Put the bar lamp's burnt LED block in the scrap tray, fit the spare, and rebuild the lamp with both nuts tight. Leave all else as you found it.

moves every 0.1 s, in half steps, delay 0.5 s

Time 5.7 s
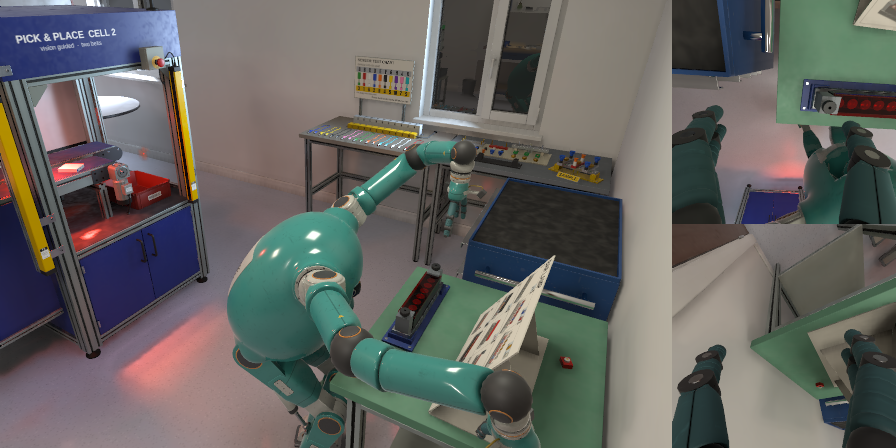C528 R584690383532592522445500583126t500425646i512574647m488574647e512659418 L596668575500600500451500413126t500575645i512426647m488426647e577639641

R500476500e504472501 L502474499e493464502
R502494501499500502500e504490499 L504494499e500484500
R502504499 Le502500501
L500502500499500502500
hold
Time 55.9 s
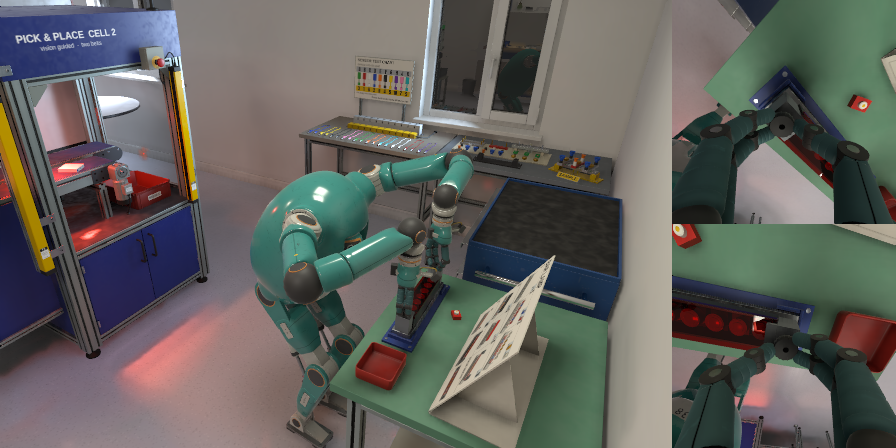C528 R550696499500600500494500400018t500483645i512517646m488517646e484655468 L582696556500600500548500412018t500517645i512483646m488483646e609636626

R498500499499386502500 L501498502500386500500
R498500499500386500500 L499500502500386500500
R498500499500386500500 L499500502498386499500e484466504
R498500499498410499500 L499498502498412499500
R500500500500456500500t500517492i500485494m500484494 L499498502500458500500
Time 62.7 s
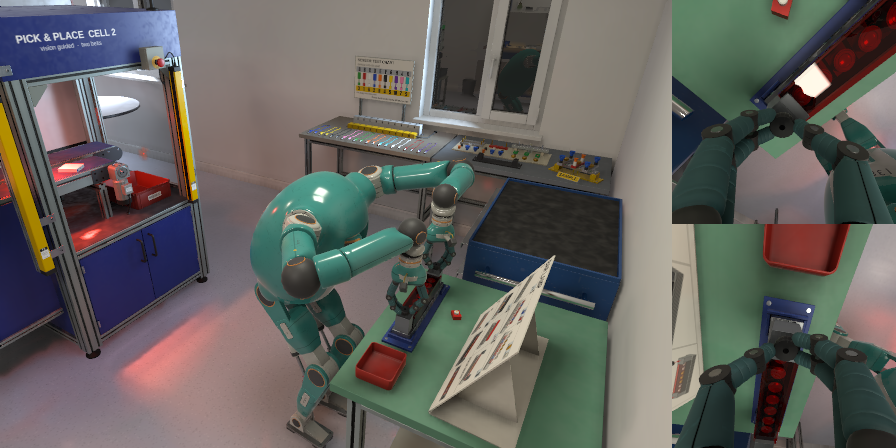C528 R550696498500600500400500508018t500483645i512517646m488518646e483652468 L582695556500600500411500455017t500518645i512484646m488483646e611644625

R495498503500384500500 L502498501500386500500t500481491i500516494m500516494
R495500503498386499500e496502501 L502498501498386499500
R496500501498386499500 L502498501498384499500e491474504
R496498501500386500500 L502498501500384500500
R496498501499386502500 L502498501500386500500
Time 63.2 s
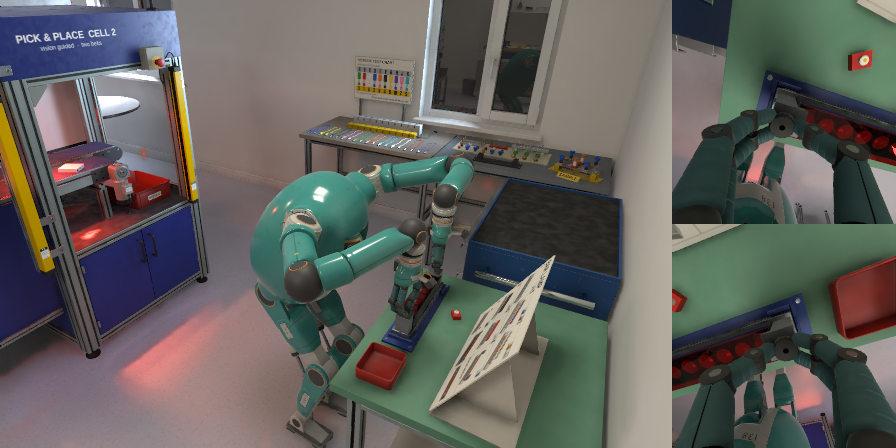C528 R550696499500600500445500416018t500483645i512517646m488518646e484654468 L582695556500600500497500400018t500518645i512484646m488483646e609638625

R496500499498386499500 L501498502498386499500e490474506
R496498499498384499500 L501498502498386499500
R496498499498386499500 L499498502500386500500
R499500498498386501500e501506498 L499498502500386500500
R499498498498386501500 L499498502500386500500e484470504
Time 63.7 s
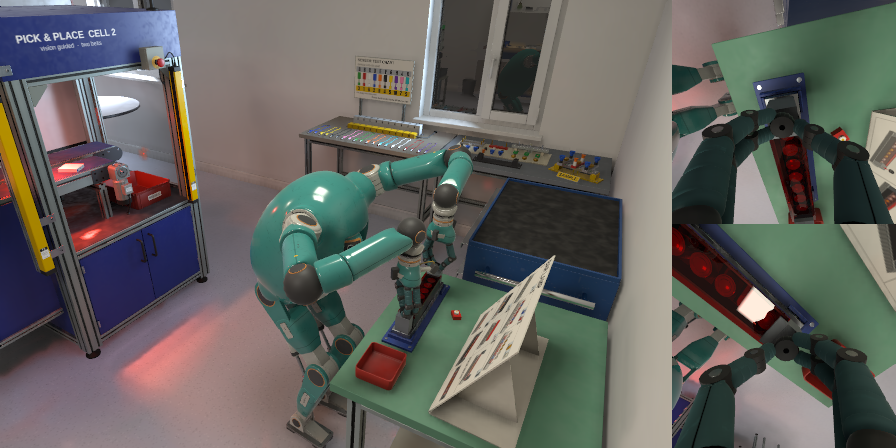C528 R550696499500600500546500411018t500483645i512517646m488518646e485656468 L583695556500600501586500448017t500518645i512484646m488483646e607632626

R499498498500394500500 L499498502498394499500
R499500498500434500500 L499498502500434500500
R500498500500476500500 L499498502500476500500
Lt500483493i500515495m500514495
Lt500482492i500516494m500515495
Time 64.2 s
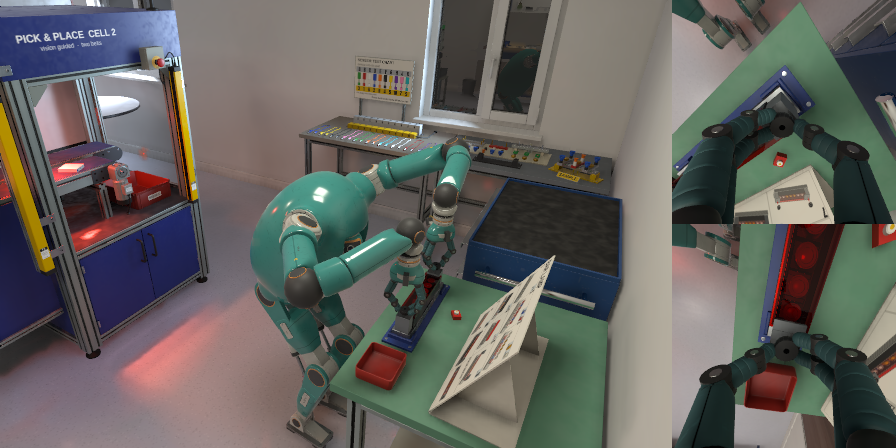C528 R549696499500600500600500497018t500483645i512517646m488518646e485658467 L582695556500600500586500550017t500518645i512484646m488483646e604626627

Lt500487495i500512496m500511497
L502500501
Lm500511496
Lt500486494i500513495m500512495
Lt500484493i500515495m500514495
Lt500482492i500516494m500515495
Lt500481491i500517493m500516494
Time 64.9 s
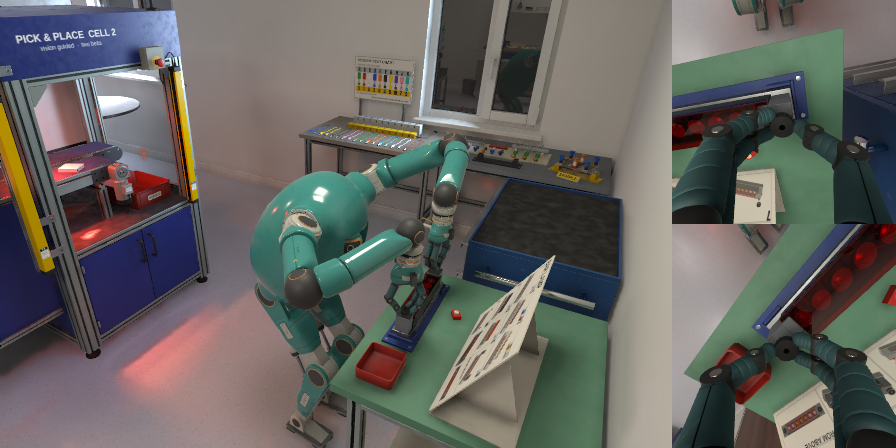C528 R549696498500600500596500526018t500483645i512517646m488518646e485658467 L582695557500600500568500573018t500518645i512483647m488483646e603624627

hold
R500498500500502500500t500509496i500492497m500492497 L502500501500502500500t500490496i500509497m500508497
R500498500500508500500t500501500i500499500m500499500 L502498501500508500500t500501500i500500501m500500501
R500498500500522500500t500499500i500502500m500501500 L502498501500524500500t500502500i500499500m500499500
R499498502500542500500t500498500i500503500m500503500 L502500501500544500500t500503500i500498500m500498500
R499498502500568500500t500497500i500503500 L500502500501568498500t500503500i500498499m500497499
R499500502502594501500m500502500 L500502500502592499500
R499500502502610501500m500501500 L500500500502608501500t500501500i500499499m500498500
R502500501502614501500 L501500498500614500500e509520496
R502500501502614501500m500499500 L501500498500614500500i500498500m500499500
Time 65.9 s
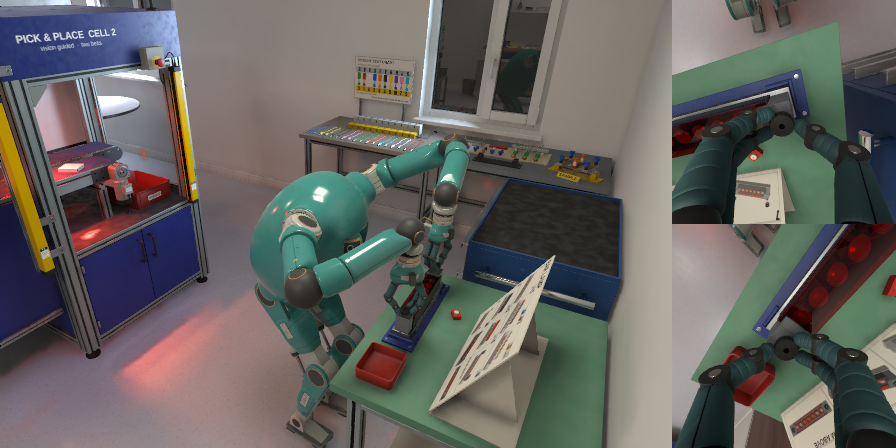C528 R549696499500600500600500510022t500481645i512519647m488521646e485658467 L583695556500600499580501560022t500520645i512480647m488481647e604625628

R501500502502614501500 L499500498500614500500
R501500502500614500500i500501500e500490500 L499502498500614500500t500501500
R502500501500614500500t500499500 L499500498501614498500
R502500499502614501500 L498500499501614498500
R502500499502614501500e499488504 L496500499500614500500
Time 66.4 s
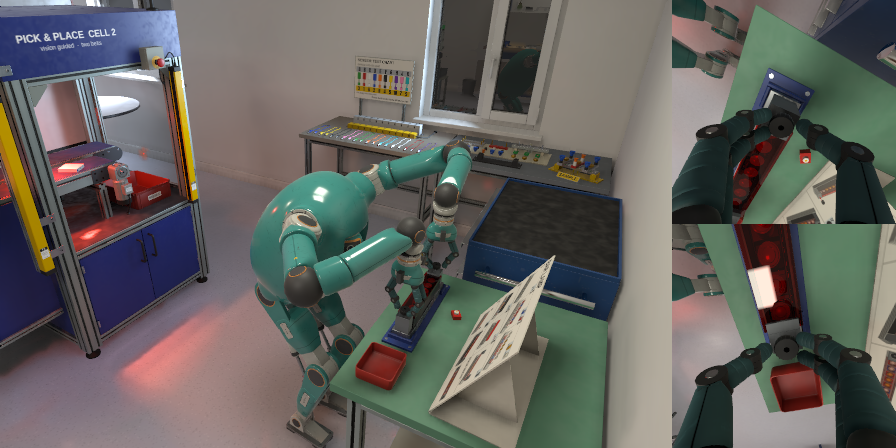C528 R549696499500600500564500423026t500478645i512521647m488522646e484656467 L583695556500600500595500468027t500522645i512478646m488478647e607631627

R502500499500614500500t500499500m500501500 L496500499500614500500t500501501
R502500501501614498500 L498500499500614500500e505516497
R501500498502614499500t500499500 L498500499500614500500
R501500496502614501500 L498500501501614498500
R501500498502614501500 L498502501501614498500
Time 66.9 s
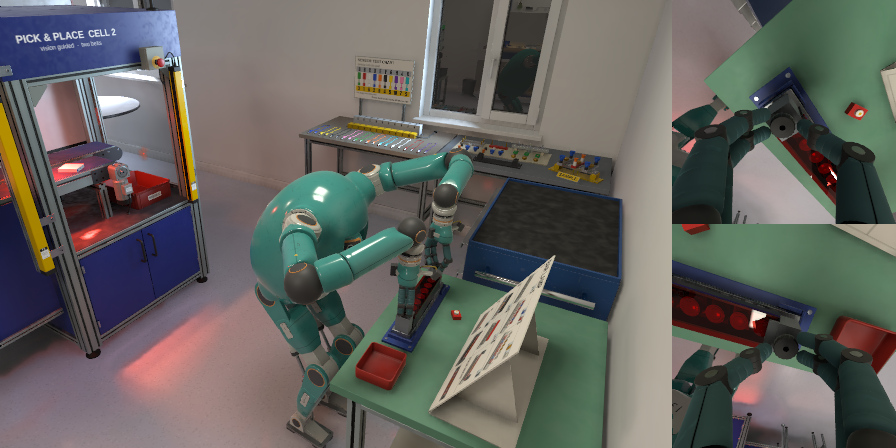C528 R550696499500600500464500407027t500478645i512522647m488521646e484654468 L582695556500600500518500402028t500523645i512477647m488478646e609638626

R501500498500614500500 L499500502500614500500
R501500498500612500500 L499500502502612501500
R501500498502612501500e496490501 L499500502500612500500e505512497
R499498498502614501500 L499500502500614500500
R498498499502614501500 L501498502500614500500
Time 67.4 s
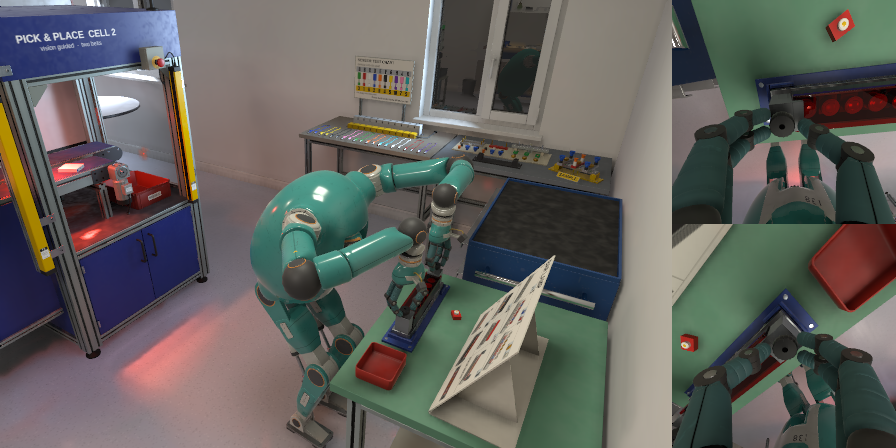C528 R550696498500600500401500487029t500477645i512522647m488522646e484652468 L582695556500600500422500437029t500524646i512477647m488478646e611643625

R498500499502614501500 L501500502501614498500
R498502499502614501500 L501502502501614498500
R498500499500614500500e493486502 L499500502500614500500
R498500499500614500500 L502500501502614501500e502508501
R498500499502616501500 L504500501501614498500
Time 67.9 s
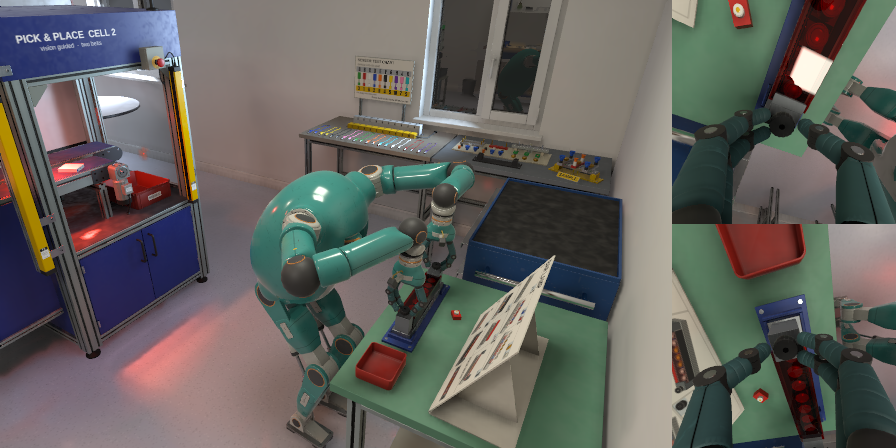C528 R550696498500600500440500580029t500477645i512522647m488522646e483650468 L582695557500600500407500537029t500524646i512477647m488478646e612648624

R498500501502614501500 L502498501501614498500
R498500501500588500500 L500502500502590501500
R500498500500542500500 L501500498500544500500
R500500500
L500500500500500500500
